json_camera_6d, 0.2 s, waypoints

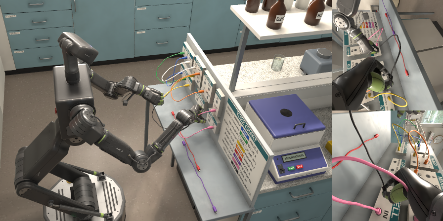R 194 48 1880, 73 38 58, -23 -65 72, 2, tips 15 34 124, 16 57 126, 6 45 63, -10 43 56, -22 42 51. L -28 -50 1968, 52 11 85, -70 -51 50, 2, tips 15 -34 124, 17 -57 126, 7 -45 63, -10 -43 56, -22 -42 51. Base. Camera 1373, 7 -75 -66
{"right": {"position": [0.194, 0.048, 1.880], "rotation": [-0.647, 0.659, 0.384, -0.234, -0.651, 0.722], "gripper": 0.002, "thumb": [0.015, 0.034, 0.124], "index": [0.016, 0.057, 0.126], "middle": [0.006, 0.045, 0.063], "ring": [-0.010, 0.043, 0.056], "little": [-0.022, 0.042, 0.051]}, "left": {"position": [-0.028, -0.050, 1.968], "rotation": [-0.488, 0.854, 0.183, -0.704, -0.509, 0.496], "gripper": 0.002, "thumb": [0.015, -0.034, 0.124], "index": [0.017, -0.057, 0.126], "middle": [0.007, -0.045, 0.063], "ring": [-0.010, -0.043, 0.056], "little": [-0.022, -0.042, 0.051]}, "base": [0.000, 0.000, 0.000]}

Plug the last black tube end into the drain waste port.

{"right": {"position": [0.200, 0.049, 1.879], "rotation": [-0.634, 0.685, 0.360, -0.285, -0.640, 0.714], "gripper": 0.001, "thumb": [0.016, 0.048, 0.120], "index": [0.019, 0.043, 0.121], "middle": [0.006, 0.044, 0.063], "ring": [-0.010, 0.043, 0.056], "little": [-0.021, 0.042, 0.050]}, "left": {"position": [-0.028, -0.050, 1.968], "rotation": [-0.488, 0.853, 0.183, -0.704, -0.509, 0.496], "gripper": 0.000, "thumb": [0.017, -0.048, 0.120], "index": [0.019, -0.042, 0.120], "middle": [0.007, -0.044, 0.063], "ring": [-0.010, -0.042, 0.056], "little": [-0.021, -0.041, 0.051]}, "base": [0.000, 0.000, 0.000]}
